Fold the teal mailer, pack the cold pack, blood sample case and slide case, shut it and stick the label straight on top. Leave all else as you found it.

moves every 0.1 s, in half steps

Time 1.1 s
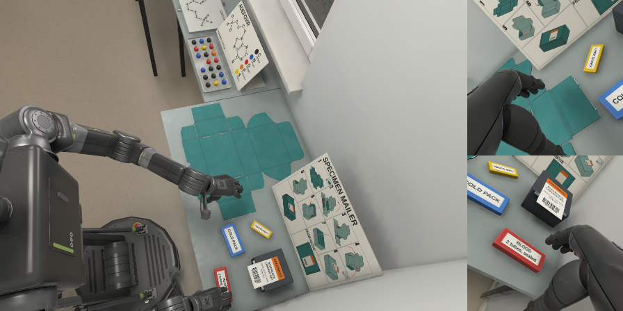C565 R507776249500600500597500524096t515488623i521606624m504606625r487607622l472604602e416752213 L517767329500600500403500476096t515512623i521394624m504394625r487393622l472396602e430741364

R500498500 L500498500
B500503500
B500511501
B500523503
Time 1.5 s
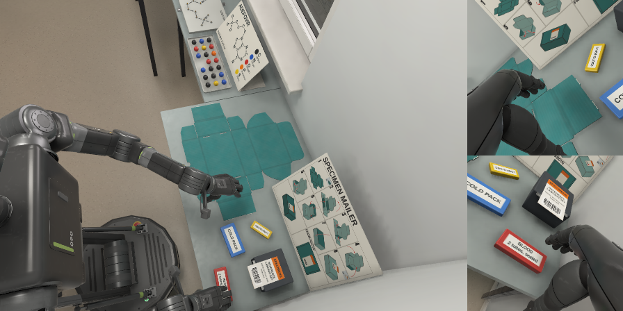C565 R507776250500600501597500524096t515488623i521606624m504606625r487607622l472604602e416752215 L517767331500600501403500476096t515512623i521394624m504394625r487393622l472396602e430741366

B501535505
B501544506
L498500510 B501552506
B500558507
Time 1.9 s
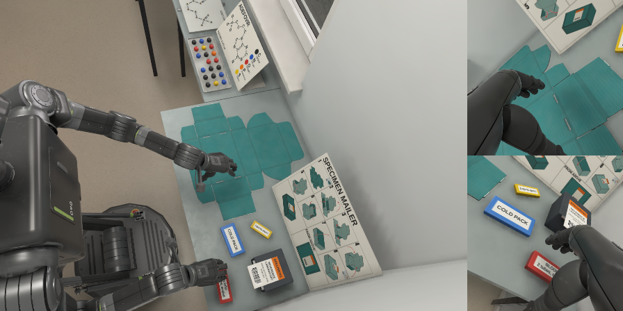C565 R503776273500600500597500526096t515488623i521606624m504606625r487607622l472604602e413753233 L511767353500600500403500474096t515512623i521394624m504394625r487393622l472396602e424741384

B500562508
B501565508
B501563507
B501560507
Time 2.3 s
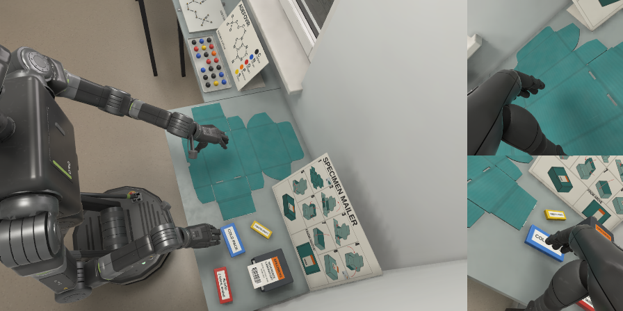C565 R497776300500600500596500528096t515488623i521606624m504606625r487607622l472604602e408752258 L504767381500600500404500472096t515512623i521394624m504394625r487393622l472396602e416741410

B500555507
B500548506
B500539505
B501527503
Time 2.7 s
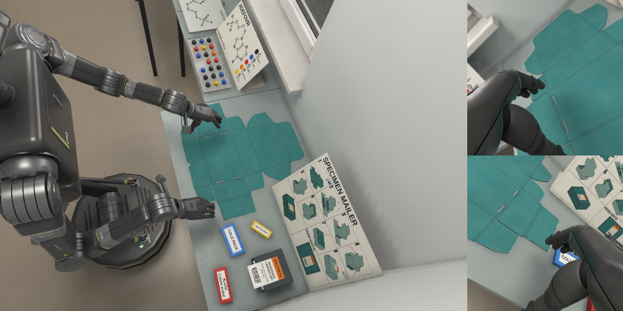C565 R492776321500600500595500530096t515488623i521606624m504606625r487607622l472604602e403752278 L497767402500600500405500470096t515512623i521394624m504394625r487393622l472396602e409741430

B501516502
hold
hold
hold
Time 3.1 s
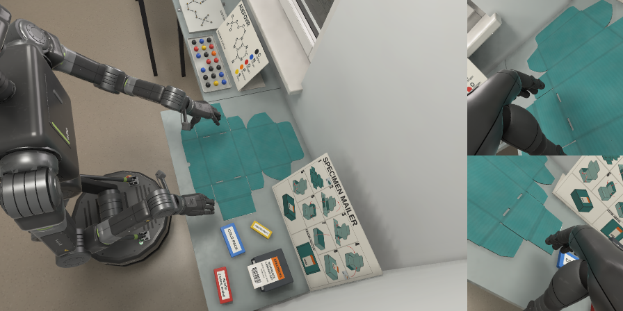C565 R492776322500600500595500530096t515488623i521606624m504606625r487607622l472604602e402752282 L497767404500600500405500470096t515512623i521394624m504394625r487393622l472396602e407741434

hold
hold
hold
hold
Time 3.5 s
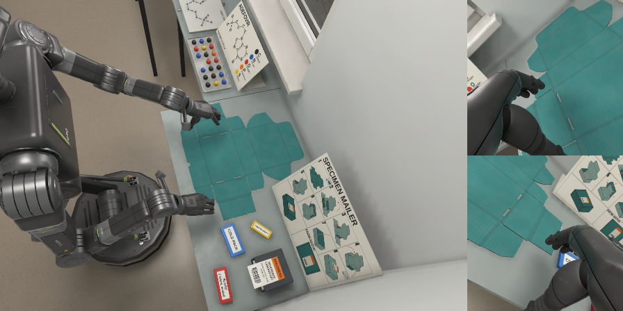C565 R491776323500600500595500530096t515488623i521606624m504606625r487607622l472604602e402752282 L497767404500600500405500470096t515512623i521394624m504394625r487393622l472396602e407741434

hold
hold
R513482502500496500500r500497500l500498501 L499486511500504500500t500499500r500503500l500502501
R527466506500492500500t500508502i500496501m500498500r500494500l500496502 L497472524500508500500t500492502i500504501m500502500r500506500l500504502
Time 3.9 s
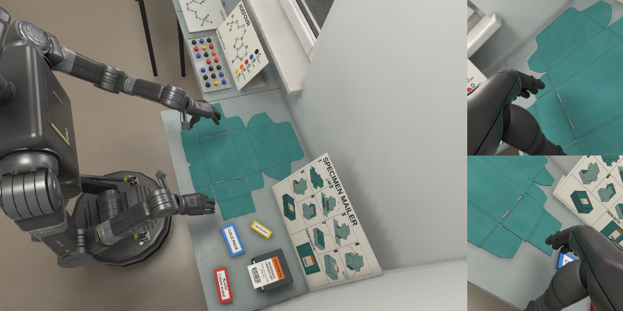C565 R493774323500600500595500532096t515488623i521605624m504606625r488605622l472603603e403752282 L497765405500600500404500472096t515511623i521395624m504394625r488395622l472397603e407741434

R536454508500490500500t500502501i500498501r500498500l500499500 L499464533500510500500t500499501i500502501r500502500l500501500
R538456510500490500500t500504501i500495501m500495500r500495500l500499501 L498466531500510500500t500495501i500505501m500505500r500505500l500501501
R536456511500490500500t500504500i500495500m500495500r500496500 L498466531500510500500t500496500i500505500m500505500r500504500
R535456509500490500500t500505500i500494500m500495500r500495500l500497502 L498464531500510500500i500506500m500505500r500505500l500503502
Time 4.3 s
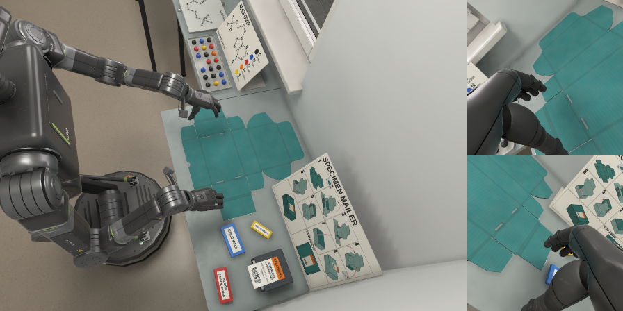C565 R499767325500600500593500537091t515494625i521599626m504602625r488599622l472602604e415752282 L496759410500600500403500477092t515507624i521401626m504399625r488400622l472398604e407739440

R535454509500490500500t500504500i500496500m500495500r500495500l500494503 L498464531500510500500i500504500m500505500r500505500l500506503
R536456508500490500500t500504500i500495500m500495500r500495500l500496502 L497466530500510500500t500496500i500505500m500505500r500505500l500504502
R536454508500490500500t500505500i500495500m500495500r500495500l501497502 L497464530500510500500t500494500i500505500m500505500r500505500l501503502
R536454508500490500500t500505500i500495500m500495500r500495500l501497501 L498464531500510500500t500504499i500505500m500505500r500505500l501503501
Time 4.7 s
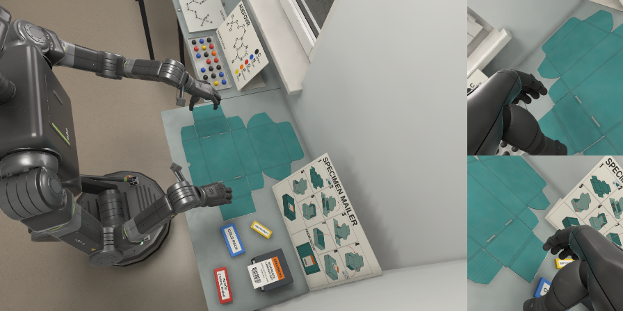C565 R507757327500600500590500544077t515501625i521592625m504595625r488593622l472596607e427750283 L496752417500600500401500485077t515499625i521408625m504405625r488407622l472404607e407736445

R535454509500490500500t500504500i500496500m500495500r500495500l501496502 L496464532500510500500t500509498i500504500m500505500r500505500l500504502
R533454508500490500500t500504500i500495500m500495500r500495500l500495502 L495466531500510500500t500508499i500505500m500505500r500505500l500505502
R533456508500490500500t500504500i500495500m500495500r500496500l499496501 L497464530500510500500i500505500m500505500r500505500l500504501
R535454507502490499500t500504500i500495500m500495500r500495500l500496501 L497464530500510500500i500505500m500505500r500505500l500505501
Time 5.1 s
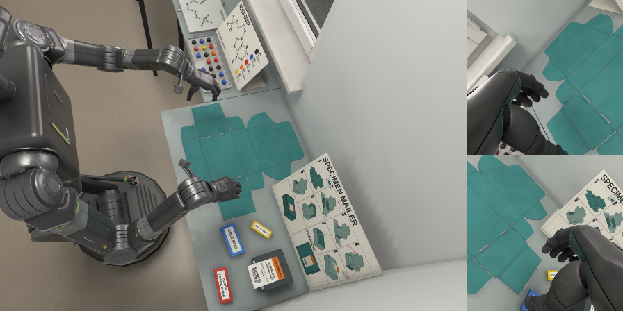C565 R514750328499600500587501550068t515505624i521587625m504589625r488587622l473590609e438746284 L496746422500600500400500491081t515508624i521413625m504411625r488413622l473410609e407732450

R535456507502490499500t500504500i500495500m500495500r500495500l500495500 L498464531500510500500i500505500m500505500r500505500l500505500
R535454507500490500500t500504500i500495500m500495500r500495500l500495500 L496464532500510500500i500505500m500505500r500505500l500504500
R533454508500490500500t500504500i500495500m500495500r500496500l500496500 L497464530500510500500i500505500m500505500r500504500l500504500
R535454509500488500500t500504500i500495500m500495500r500495500l500496500 L495464531500510500500i500505500m500505500r500505500l500505500
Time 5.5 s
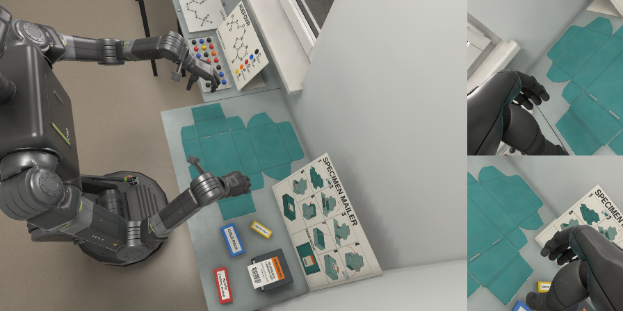C565 R522740330499600500583500556056t515510624i521580625m504582625r488581622l473583609e449741286 L495739429500600500400500499074t515508624i521420625m504418625r488419622l473417609e408729455

R533456508499490498500t500504500i500496500m500495500r500495500l500496500 L497464530500510500500i500504500m500505500r500504500
R531458508499490498500t500504500i500497500m500495500r500497500 L495466528500510500500i500503500m500505500r500503500l500503500
R521470506502494499500t500504500l500498500 L497478518t500486502i500505499m500502499
Rt500502500i500498500m500499500 L497488508t500496500i500501500m500502500
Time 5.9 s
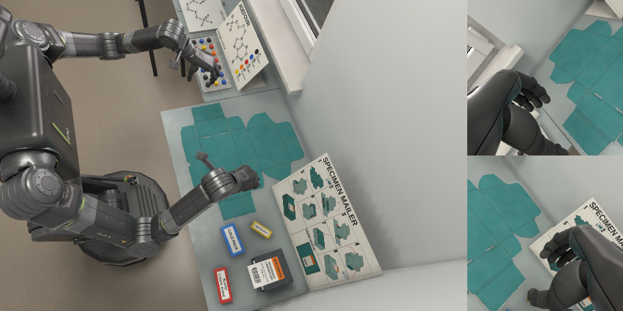C565 R527734331500600500579500561047t515514624i521577625m504577625r488577622l473579609e457735288 L495734434500600500400500504067t515505625i521424625m504423625r488423622l473421609e408725458

R499496498t500510499i500494499m500497499 Lt500493500
Rt500502500i501500500m500499500 Lt500493499
Ri500502500 Lt500489500
Lt500489500
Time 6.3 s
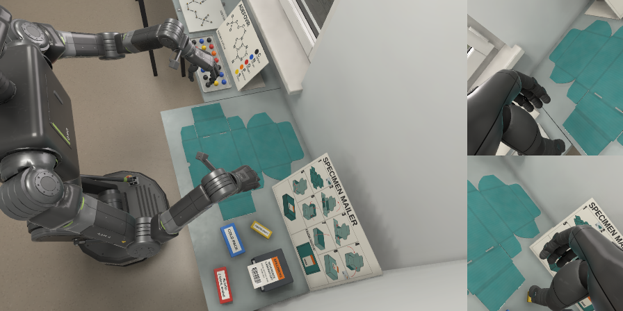C565 R527734331500600500579500561042t515518624i521576625m504576625r488577622l473579609e457735288 L495734434500600500400500504053t515493625i521424625m504424625r488423622l473421609e408725459

Rm500501500 Lt500492500
Lt501484499i500508499m500504499
R497496500 Lt500498500i500499500m499500500
Lt500496500i500501500m499500500
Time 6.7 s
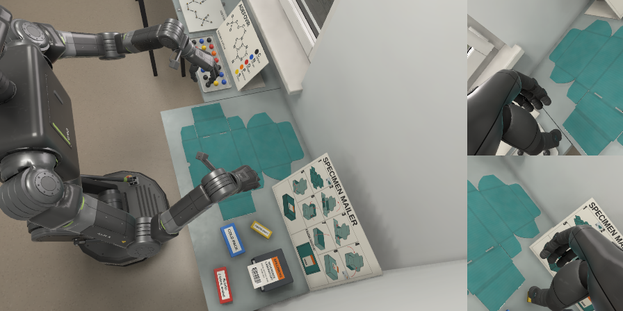C565 R527734331500600500579500561044t515517624i521576625m504577625r488577622l473579609e457735288 L495734434500600500400500504041t516482624i521427625m504425625r488423622l473421609e408725459

Lt499502500i500496500m500498500
Li500498500
hold
R497502500 L497502500
R497512500e502510493 L497512500e498510504
R497528500e504524483 L497526500e500526506
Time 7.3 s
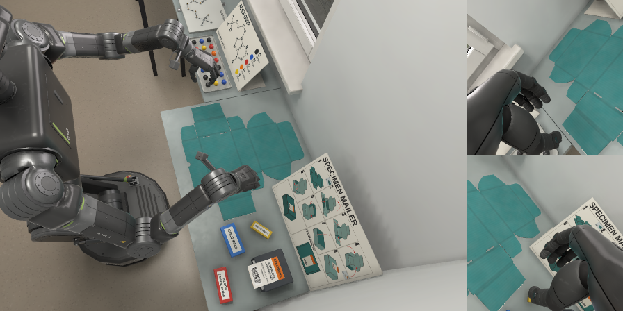C565 R527734331500600500579500561044t515517624i521576625m504577625r488577622l473579609e457736288 L495734434500600500400500504044t515483624i521424625m504424625r488423622l473421609e407725459

R499544498e506538479 L499542498e500542503
R499554498500500500500e502544477 L499554498e498552501
R499558498e500546482 L499558498e497554500
R499552498e502544485 L497552500e498552501
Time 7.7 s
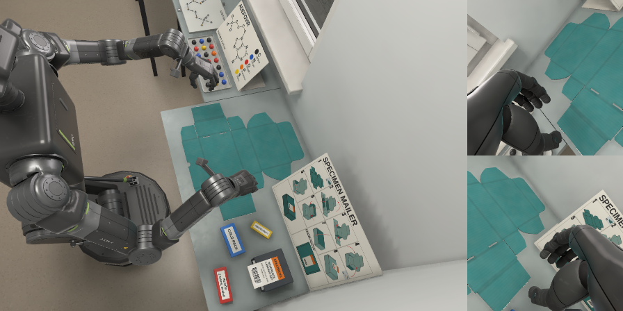C565 R527745331500600500579500561044t515517624i521576625m504577625r488577622l473579609e457744283 L495745434500600500400500504044t515483624i521424625m504424625r488423622l473421609e407735459

R498544501e505542488 L499544498e503548503
R498544501e505544488 L498544501e503548503
R497546500e505544488 L500546500498500501500e504550502
R499544498e507544486 L498544501e503550503
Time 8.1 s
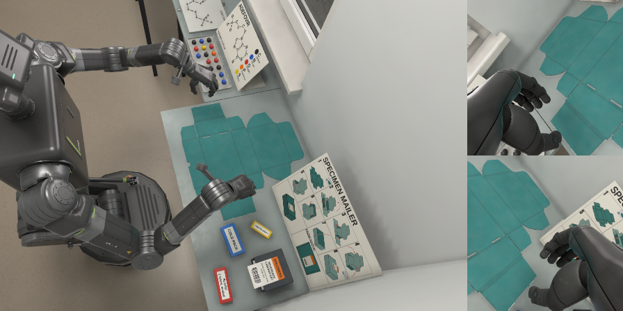C565 R527755331500600500579500561044t515517624i521576625m504577625r488577622l473579609e458753281 L495755434500600500400500504044t515483624i521424625m504424625r488423622l473421609e407745460

R499542498e508542485 L499542498e504548505
R499540498e510540484 L497540500e504548505
R497532500e512538484 L497534500e508546506
R497516500e515524484 L497518500502500499500e508534506
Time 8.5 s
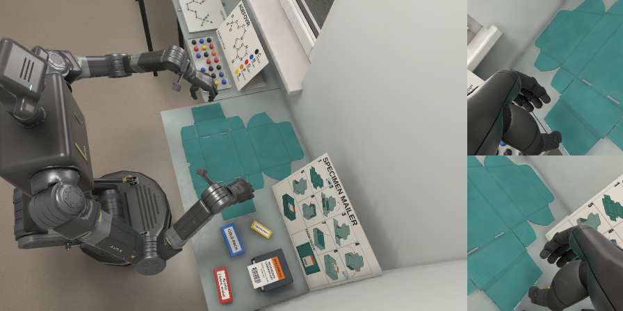C565 R527763331500600500579500561044t515517624i521576625m504577625r488577622l473579609e460761278 L495763434499600500400499504044t515483624i521424625m504424625r488423622l473421609e408754460

Re509508486 L497504500
hold
hold
hold
